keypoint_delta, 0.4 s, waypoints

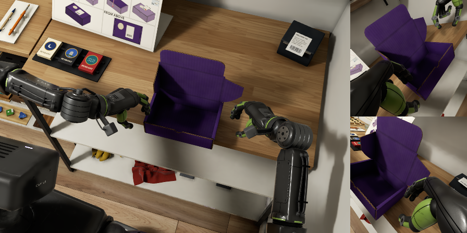R 187 947 508, -37 93 8, -12 -13 98, 38, tips 15 22 124, 24 74 125, 6 75 125, -10 40 65, -22 40 59. L -103 950 533, 25 97 1, -69 19 -70, 45, tips 16 -17 124, 24 -77 126, 6 -77 125, -10 -40 66, -21 -39 60. Base. Camera 1068, 1 87 49, 100 -1 0

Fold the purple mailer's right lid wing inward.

R566508525447477514469473526t500495500i500502500m500501500r500500500l500500500 L599505502470504519480507508t500500500i500500500m500500500r500500500l499500499 B500500500
